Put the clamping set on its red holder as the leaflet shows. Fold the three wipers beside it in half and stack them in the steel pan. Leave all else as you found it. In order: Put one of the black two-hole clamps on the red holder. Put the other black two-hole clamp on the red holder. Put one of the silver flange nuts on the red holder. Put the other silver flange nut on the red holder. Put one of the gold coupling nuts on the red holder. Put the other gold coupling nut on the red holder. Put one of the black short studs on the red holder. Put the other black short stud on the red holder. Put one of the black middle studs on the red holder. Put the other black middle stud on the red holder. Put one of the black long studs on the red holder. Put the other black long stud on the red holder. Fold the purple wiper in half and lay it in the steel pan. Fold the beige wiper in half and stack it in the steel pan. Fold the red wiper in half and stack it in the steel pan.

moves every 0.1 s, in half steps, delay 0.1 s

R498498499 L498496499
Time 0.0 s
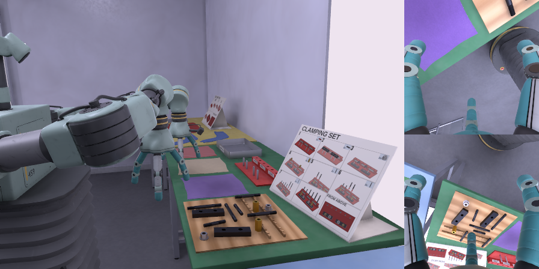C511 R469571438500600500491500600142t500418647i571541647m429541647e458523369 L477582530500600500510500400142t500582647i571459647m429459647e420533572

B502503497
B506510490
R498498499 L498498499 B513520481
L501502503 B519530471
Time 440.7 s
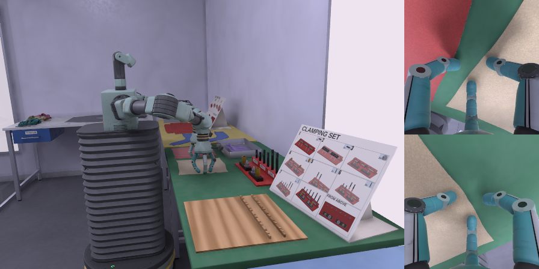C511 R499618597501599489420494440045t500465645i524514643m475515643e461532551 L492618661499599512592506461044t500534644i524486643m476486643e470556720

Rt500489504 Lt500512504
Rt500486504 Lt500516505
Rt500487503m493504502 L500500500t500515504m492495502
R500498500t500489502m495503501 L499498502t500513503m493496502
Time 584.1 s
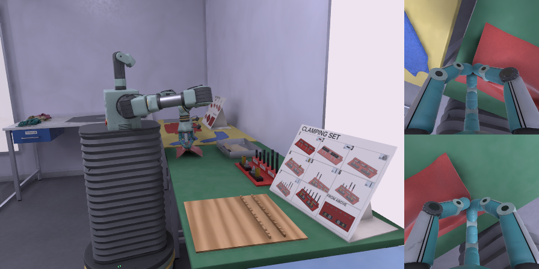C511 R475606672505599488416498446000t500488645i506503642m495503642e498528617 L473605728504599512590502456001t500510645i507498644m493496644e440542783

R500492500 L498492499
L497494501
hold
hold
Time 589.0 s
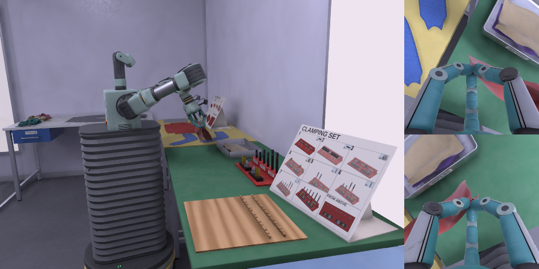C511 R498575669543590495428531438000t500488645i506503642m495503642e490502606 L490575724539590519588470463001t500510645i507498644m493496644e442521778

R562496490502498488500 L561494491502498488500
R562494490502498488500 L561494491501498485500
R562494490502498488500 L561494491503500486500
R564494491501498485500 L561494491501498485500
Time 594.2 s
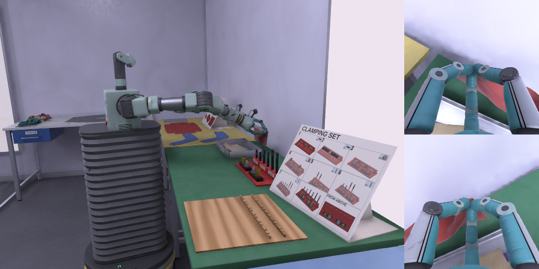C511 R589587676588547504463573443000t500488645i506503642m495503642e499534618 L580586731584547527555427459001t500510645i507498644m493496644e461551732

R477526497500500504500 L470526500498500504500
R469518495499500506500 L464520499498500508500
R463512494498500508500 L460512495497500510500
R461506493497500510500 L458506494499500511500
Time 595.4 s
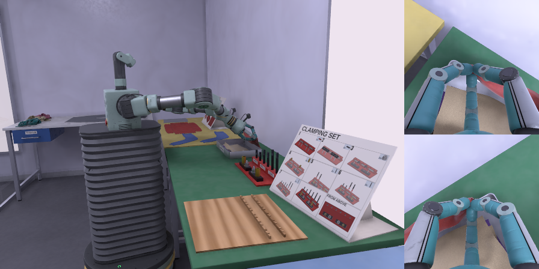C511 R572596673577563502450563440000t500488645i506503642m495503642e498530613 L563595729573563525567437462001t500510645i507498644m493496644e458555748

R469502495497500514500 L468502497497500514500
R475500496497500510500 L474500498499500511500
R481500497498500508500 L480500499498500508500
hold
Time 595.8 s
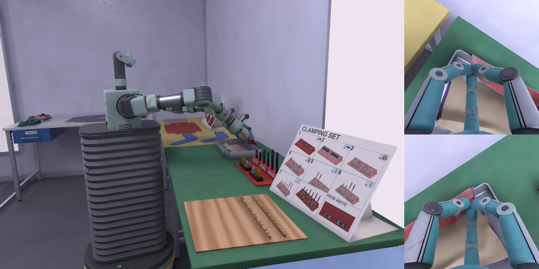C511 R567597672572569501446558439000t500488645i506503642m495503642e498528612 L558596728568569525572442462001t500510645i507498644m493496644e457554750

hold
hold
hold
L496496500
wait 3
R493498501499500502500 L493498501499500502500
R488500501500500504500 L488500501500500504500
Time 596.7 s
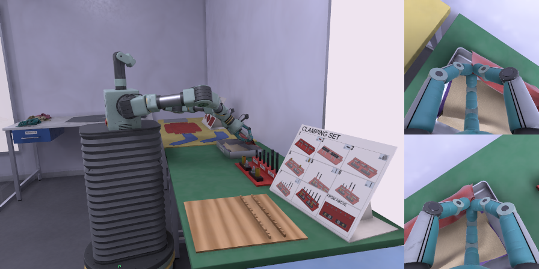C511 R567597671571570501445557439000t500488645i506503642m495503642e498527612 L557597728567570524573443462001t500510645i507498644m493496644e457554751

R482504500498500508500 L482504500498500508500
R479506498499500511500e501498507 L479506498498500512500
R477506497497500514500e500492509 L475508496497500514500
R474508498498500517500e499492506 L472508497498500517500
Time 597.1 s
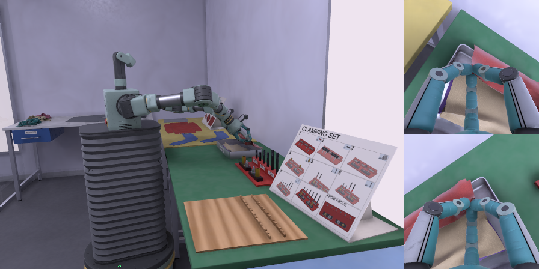C511 R565598671569572500443555439000t500488645i506503642m495503642e498527612 L556597727565572524575445463001t500510645i507498644m493496644e457554751

R472508497498500517500e501498507 L472508497498500517500
R472510497498502517500e502506505 L472508497498500517500
R473510495495502518500e500502504 L472510497497500519500
R475510496495502518500 L472510497497500519500
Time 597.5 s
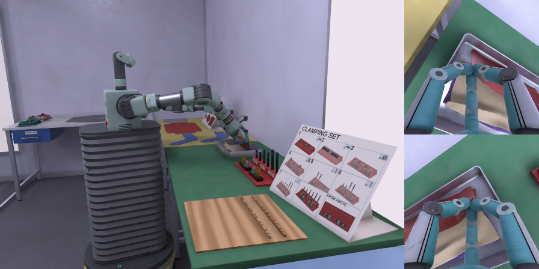C511 R561600671562578499438548438000t500488645i506503642m495503642e498525612 L551600727558578523580452463001t500510645i507498644m493496644e457554751

R475510496495500518500 L472512497497500519500
R474510498497500519500 L472512497497498519500
R472512497496500520500 L474512498496498520500
R474512498496500520500 L474512498496498520500
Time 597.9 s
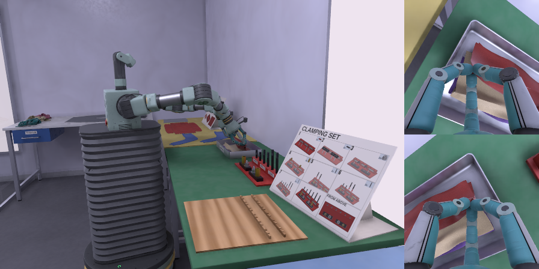C511 R556603670552585497433539437000t500488645i506503642m495503642e498525612 L547603726548585521585461464001t500510645i507498644m493496644e458553750

R474514498495500522500 L474512498498500521500
R477512497495500522500 L475514496498500521500
R474514498495500522500i490495494 L475514496498500521500
R475512496494500520500 L475514496498500521500
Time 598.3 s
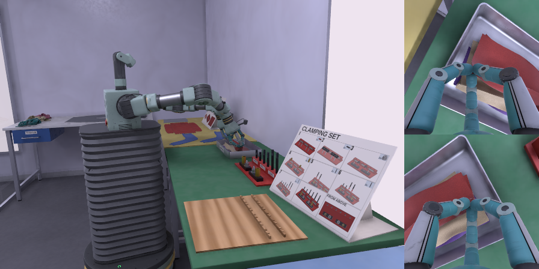C511 R552606669541591494428528436000t500488645i506503642m495503642e498526613 L543606725537591520589472465001t500510645i507498644m493496644e458553747

R474514498493502521500 L475514496498500521500
R476512499493502521500 L475514496498500521500
R478512500494500520500 L477512497498498521500
R482510500496500516500 L479510498497498519500
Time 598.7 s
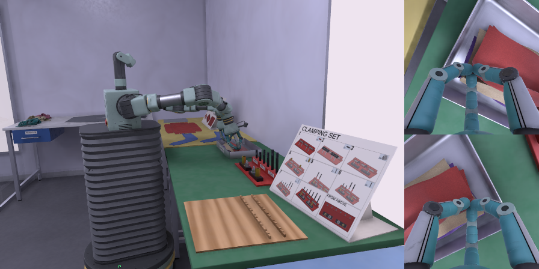C511 R548609668529595491425517436000t500488645i506503642m495503642e498527616 L539609724525595519592483466001t500510645i507498644m493496644e459553742

R485506499498500512500 L483506498500500513500
R489504499497500510500 L487504500500500509500
R491500500
hold
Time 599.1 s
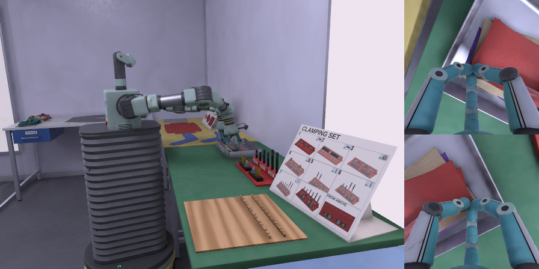C511 R545611668521597489424509436000t500488645i506503642m495503642e498528618 L536611724516597518594491466001t500510645i507498644m493496644e460553738

hold
L493496501
hold
hold
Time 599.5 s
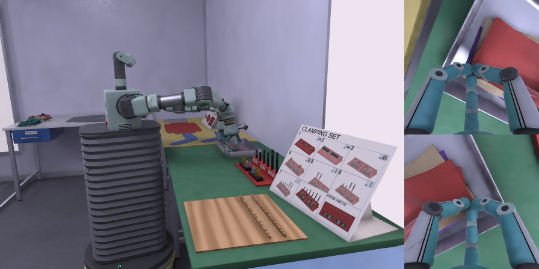C511 R545611668520597488424508436000t500488645i506503642m495503642e498528618 L536611724515597518594492467001t500510645i507498644m493496644e460553737

hold
hold
R497498501
hold
L492496503
R497498501
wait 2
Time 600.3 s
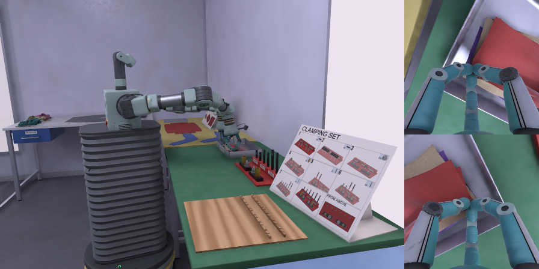C511 R545611668520597488424508436000t500488645i506503642m495503642e498528618 L536611724515597518594492466001t500510645i507498644m493496644e460553738

hold
R496494500500500504500
R491492500500500509500 L493496501
R488490501498500512500
R487490500497500514500
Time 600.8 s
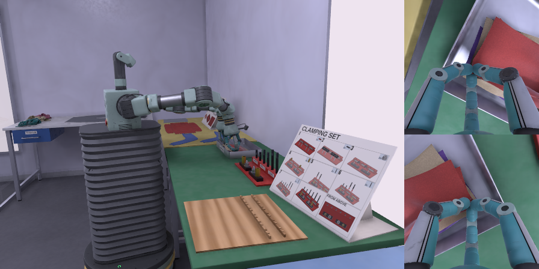C511 R545611668518598488424506436000t500488645i506503642m495503642e499528618 L535611724515597518594492467001t500510645i507498644m493496644e460553738

R485490499498500517500 L493496501
R485490499498500517500 L491494500
R487490500499500515500
R488490501498500512500
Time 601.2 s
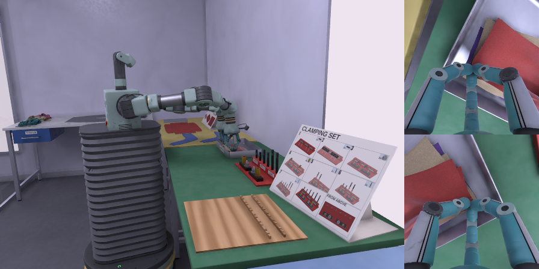C511 R542610667508599487424498435000t500488645i506503642m495503642e499528620 L535611724515597518594492467001t500510645i507498644m493496644e460553739

hold
hold
hold
hold
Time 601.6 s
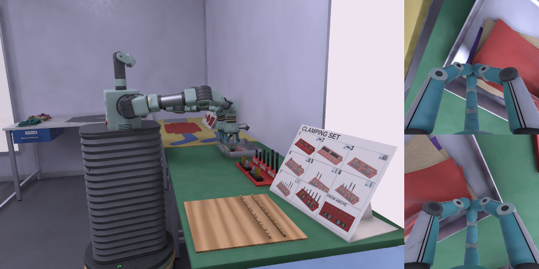C511 R541609667503599486424493435000t500488645i506503642m495503642e499528622 L535611724515597518594492467001t500510645i507498644m493496644e460553739

hold
R498498499501500494500
R500498500502500488500 L495498502500500496500
R502500501503500477500 L497498501501500494500
R504500502504500471500 L497498501500500491500
R505500503507500465500 L499496502500500491500
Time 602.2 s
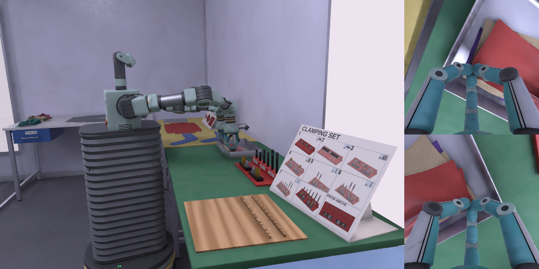C511 R542609667509599487424499436000t500488645i506503642m495503642e498527620 L535611724516597518594491466001t500510645i507498644m493496644e460553741

R508500502508500463500 L498496504501500489500e499498515
R509500505506500467500 L499496502503500490500
R509500505506500471500 L499496502503500490500
R509500505504500475500 L501498503500500491500
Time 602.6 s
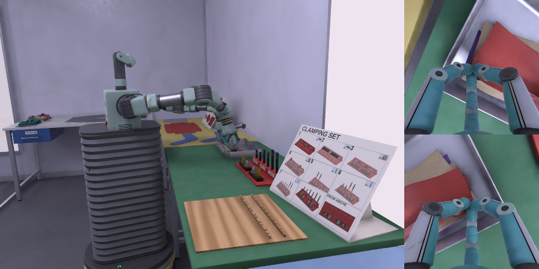C511 R544610668529595491425517436000t500488645i506503642m495503642e498526614 L536611724522596519593486466001t500510645i507498644m493496644e459553744

R510502503504500480500 L501498503500500491500
R512502502504500480500 L501498503500500491500
R512500502503500481500 L499496502502500492500
R510500503503500481500 L499498502501500494500
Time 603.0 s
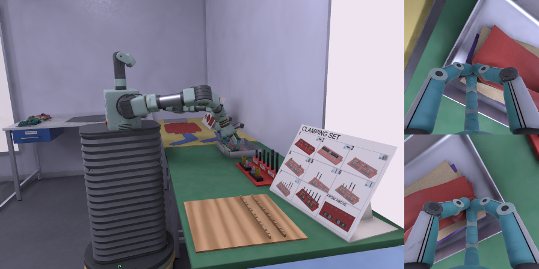C511 R547610668541591493428528437000t500488645i506503642m495503642e498527613 L536611724527594520592481466001t500510645i507498644m493496644e458554746

R507500504503500486500 L499496502501500494500
R505500503502500488500 L499498502
L499496502500500496500
R500498500500500496500
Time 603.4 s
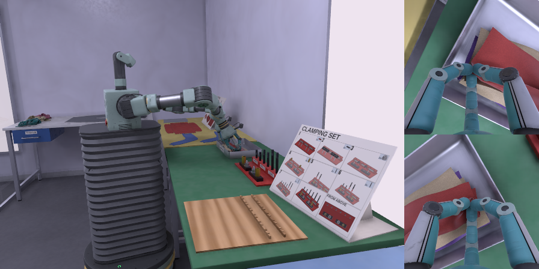C511 R549611669549587495431535437000t500488645i506503642m495503642e498528612 L537611724530593520592478466001t500510645i507498644m493496644e458554748

hold
hold
R499490502501500498500 L497490501500500496500
R499482502 L499482502501500494500
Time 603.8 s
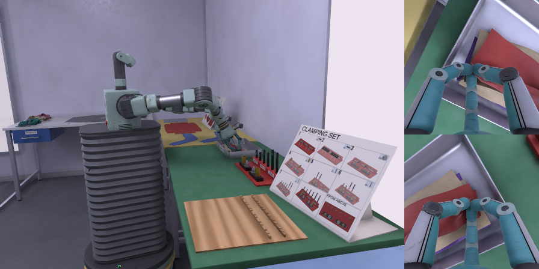C511 R549611669551586495432537437000t500488645i506503642m495503642e498528612 L537611724531593520591477466001t500510645i507498644m493496644e458554748

R502468501 L503470504501500489500
R502460501501500498500 L504462505501500485500
R503454499502500496500 L507456504501502480500
R504452502501498494500 L507454504500502478500
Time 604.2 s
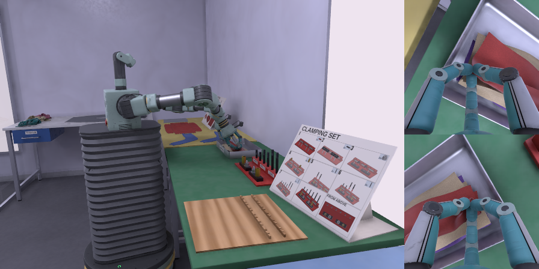C511 R550607669552585496432538438000t500488645i506503642m495503642e498526611 L538607724536591521590472466001t500510645i507498644m493496644e457553750

R506450501502498492500 L511452506502502479500
R510450503503498490500e496476500 L512452507502500479500
R512452502504500488500 L513452505502500479500
R514452503503500486500 L515454506502500479500
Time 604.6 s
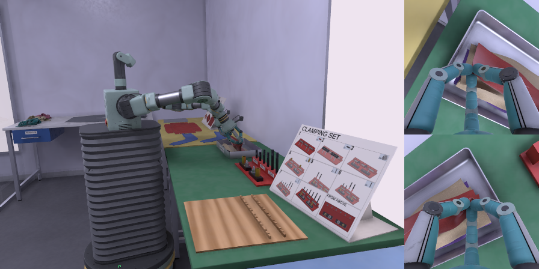C511 R552599669555583497434542437000t500488645i506503642m495503642e497522609 L541599725547585522585462465001t500510645i507498644m493496644e456551755

R516454504502500483500 L516454504502500479500
R519454503503500481500 L519456503502500479500
R520456504503500481500 L519456503502500479500
R520458504504500480500 L520456506504500480500
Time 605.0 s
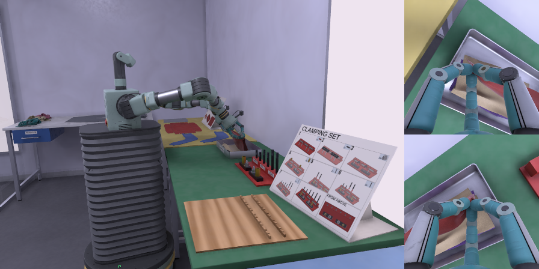C511 R555592670563578499438549438000t500488645i506503642m495503642e496518609 L545592726558579523580452464001t500510645i507498644m493496644e456549757

R524458506504500480500 L522456505504500480500
R526462507502500479500 L526460507504500480500
R532466508503500481500 L530464507503500481500
R534472509503500481500 L534470509503500481500
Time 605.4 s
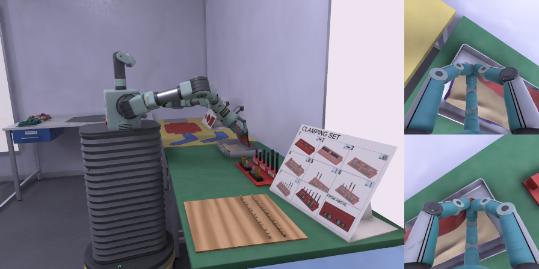C511 R560585670571570501444557440000t500488645i506503642m495503642e495517608 L549584727566571525574444463001t500510645i507498644m493496644e456547757

R539478507502500483500 L538476509502500483500
R541482508502500483500 L539482507502500483500
R543486509503500486500 L541486508501500485500
R543488509503500486500 L543490509503500486500
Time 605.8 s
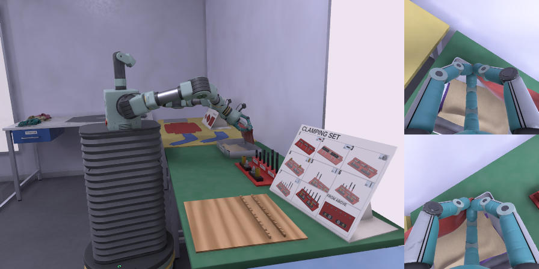C511 R566581671577564502450563440000t500488645i506503642m495503642e496518610 L555580728572564526568438462001t500510645i507498644m493496644e456547755

R543492509502500488500 L543492509503500486500
R543494509502500488500 L543494509503502486500
R543494509502500488500 L543494509502500488500
R543496509502500488500 L543496509502500488500
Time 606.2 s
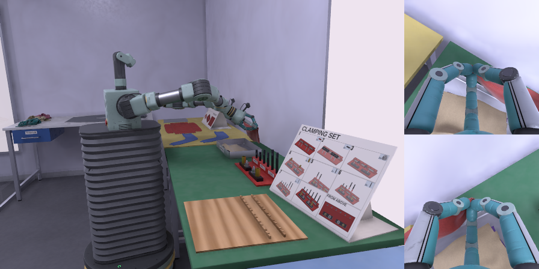C511 R575580673582557503455568442000t500488645i506503642m495503642e497521612 L564579729578557527563433461001t500510645i507498644m493496644e458547751

R543498509502500488500e508526531 L543498509502500488500
R543502509501500489500 L543500509502500488500
R538502509500500491500 L538502509501500489500
R532502508500500491500 L532502508500500491500
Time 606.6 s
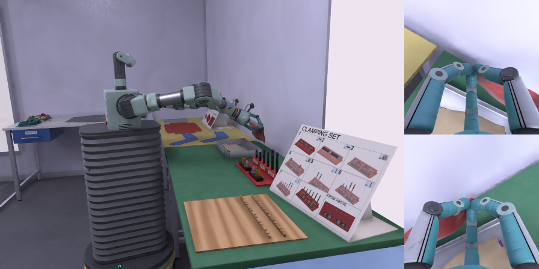C511 R583580674586551503460571442000t500488645i506503642m495503642e498524616 L573579731582551527558429460001t500510645i507498644m493496644e460548744

R524500506 L521500507501500494500
R516500504501500494500 L513498505
R508496502 L504498505502500496500
L497496501
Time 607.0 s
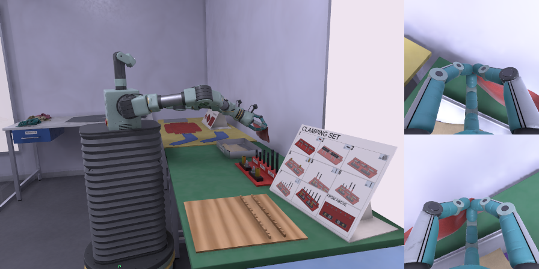C511 R588580676588548503462573443000t500488645i506503642m495503642e498528619 L578580732583548528555427460001t500510645i507498644m493496644e461548736

hold
hold
hold
hold
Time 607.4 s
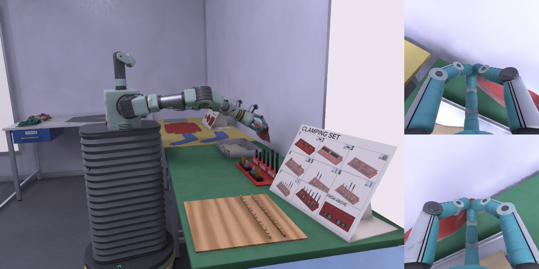C511 R589580676588547503463573443000t500488645i506503642m495503642e499528619 L579580732584547528554427459001t500510645i507498644m493496644e461548735

hold
hold
L491498500
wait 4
R496500500 L492502503
R496506500 L492508503
R495516502 L492516503
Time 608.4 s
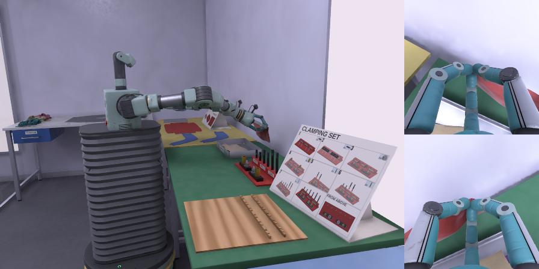C511 R589580676588547503463573443000t500488645i506503642m495503642e499528619 L579580732584547528554427459001t500510645i507498644m493496644e461548735

R495522502 L493520501
R495528502500498500500 L491526500
R496530500 L491530500
R494532499 L488532501499500502500
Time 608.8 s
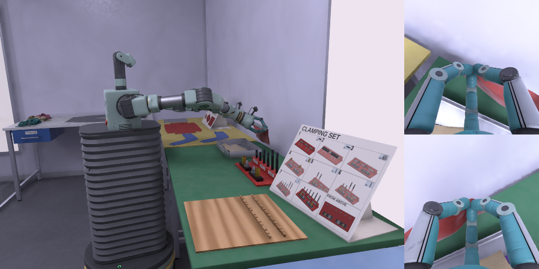C511 R589584676588547503463573443000t500488645i506503642m495503642e499531619 L579584732584547528554427459001t500510645i507498644m493496644e461550735

R491528500499500502500 L487530500
R485528499 L480528499498500504500
R479524498500500504500 L476526499498500504500
R472520497499500506500 L469520499499500506500
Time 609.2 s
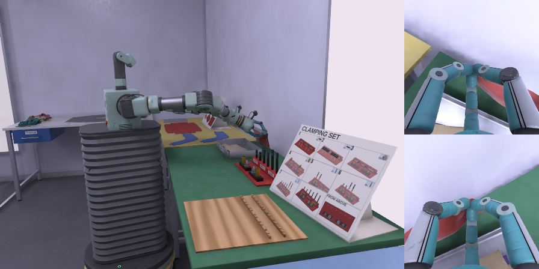C511 R588590675588548504463573442000t500488645i506503642m495503642e499534619 L578590731583548528555427459001t500510645i507498644m493496644e461554735

R469514495498500508500 L465514498499500506500
R464510495498500508500 L462508496498500508500
R464506495498500508500 L462508496497500510500
R464506495499500511500 L462506496497500510500
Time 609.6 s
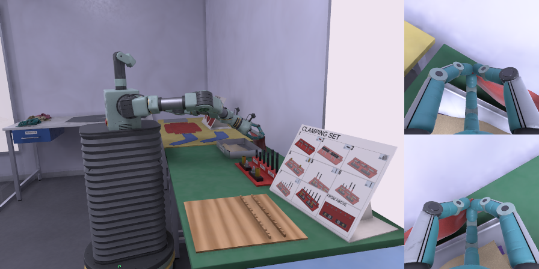C511 R583594675586551503460571442000t500488645i506503642m495503642e499534617 L573593731582551527558429460001t500510645i507498644m493496644e459556741

R464506495498500512500e500488500 L463506494498500512500
R464508495498502512500 L463506497498500512500
R464506495498500512500 L464506495498500512500
R466506496497500514500 L463508497498500512500
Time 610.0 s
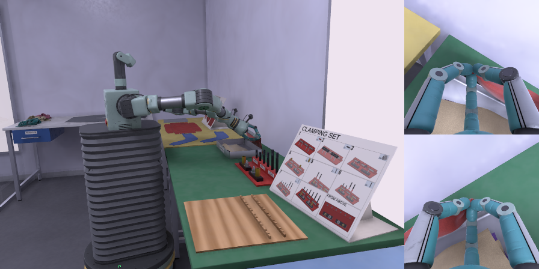C511 R578596674582557503455568441000t500488645i506503642m495503642e499531616 L567595730578557526562432461001t500510645i507498644m493496644e458556746

R467508494497500514500 L464510495497500514500
R466508496497500514500 L464510495496500516500
R466510496497500514500 L466508496496500516500
R468508497497500514500 L468506497497500514500
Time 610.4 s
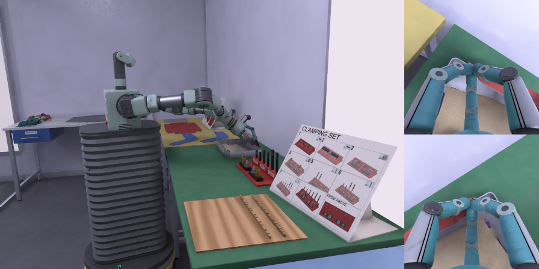C511 R572598672577563502450563440000t500488645i506503642m495503642e498529614 L562597729573563525568437462001t500510645i507498644m493496644e457557749

R472506497498500512500 L472506497498500512500
R479502498497500510500 L479504498500500509500
R486502497499500506500 L485502499499500506500
R489500499 L488500501
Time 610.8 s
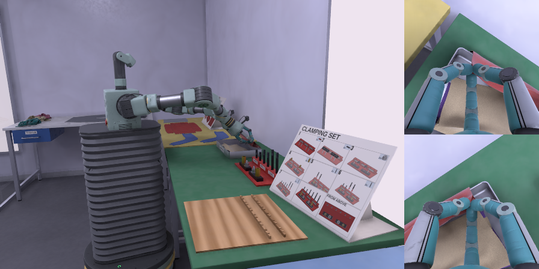C511 R568600672572569501446558439000t500488645i506503642m495503642e498528613 L557599728568569525572442463001t500510644i507498644m493496644e457557751

L493498501
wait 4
L497496501
L500496500
hold
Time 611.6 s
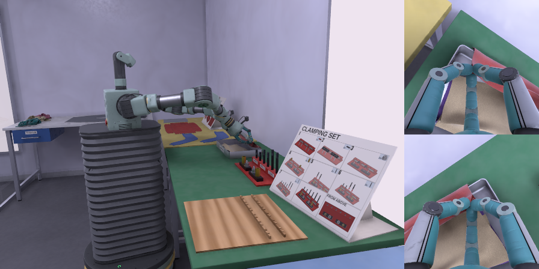C511 R567600672571570501445557439000t500488645i506503642m495503642e498528613 L556600728567570524573443463001t500510644i507498644m493496644e456557751

hold
hold
R496498500499500502500 L493498501501500503500
R491502500498500504500 L488502501500500504500
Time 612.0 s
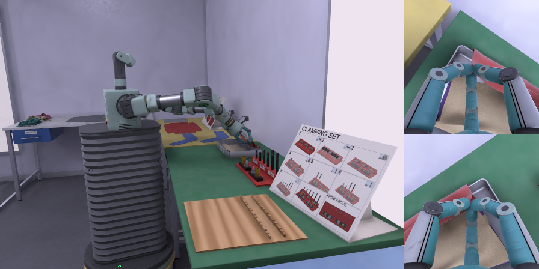C511 R567600672571570501445557439000t500488645i506503642m495503642e498528613 L557600728567570524573443463001t500510644i507498644m493496644e457556750

R487504500498500508500 L485506499498500508500
R482508500499500511500 L482508500497500510500
R480510499498500512500 L480510499498500512500
R480512496497500514500 L479512498498500512500
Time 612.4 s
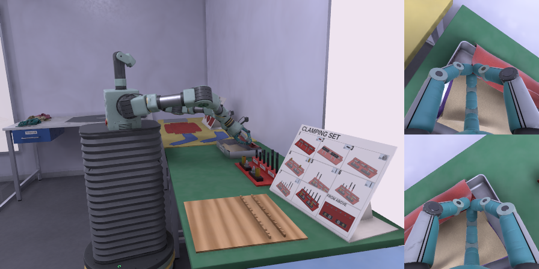C511 R565602671568573500442554439000t500488645i506503642m495503642e498528613 L555601728564573524576446463001t500510644i507498644m493496644e457557750

R478512495497500514500 L477512497497500514500
R477512497497500514500 L477512497497500514500
R477512497497500514500 L477512497498500517500
R476512499496502516500 L477512497498500517500
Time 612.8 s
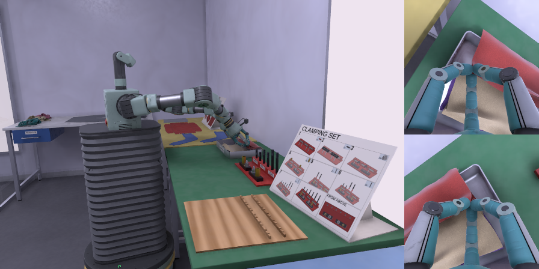C511 R561604670562579499438548438000t500488645i506503642m495503642e498528613 L552604727557579523580452464001t500510644i507498644m493496644e457557750

R479512498496502516500 L476512499498500517500
R479510498497500519500 L476510499498500517500
R477510497497500519500 L476510499497500519500
R477510497496500520500 L477510497496498520500
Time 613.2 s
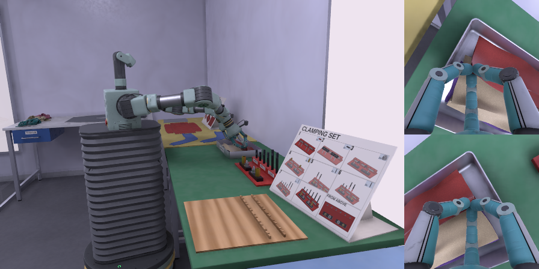C511 R558607670553585497433540437000t500488645i506503642m495503642e498528613 L548607726549584522584460464001t500510644i507498644m493496644e457556749

R477510497494502520500 L477510497498498521500
R477510497494500520500 L476510494498500521500
R476508499496500520500 L475510496498500521500
R476508499496500520500 L475510496496500520500
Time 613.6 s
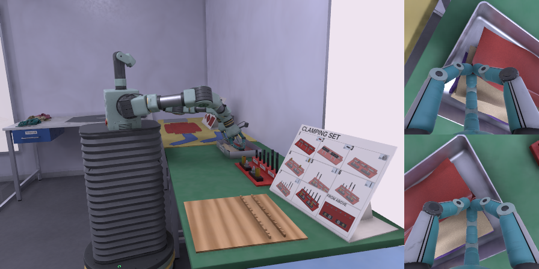C511 R554610669543590494429530436000t500488645i506503642m495503642e498528615 L544609725538590520589470466001t500510644i507498644m493496644e458556746

R476508499496502520500t500510495 L475508496499500520500
R474508498494500520500 L476508494499500520500
R477506497495500518500 L476506494500500518500
R479504498496500516500m510494494 L479504493498500517500
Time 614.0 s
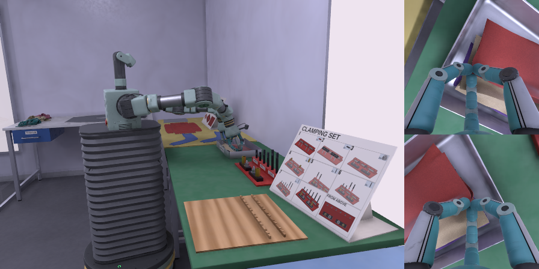C511 R550612668532594492426519436000t500489645i506503642m495503643e499529616 L541612725527594519592481466001t500510644i507498644m493496644e459555742

R483502498496502512500 L481502497498498512500
R487500500498500508500 L485500499
R493498501498500504500t500511495 L488500501500500504500
Ri490494494
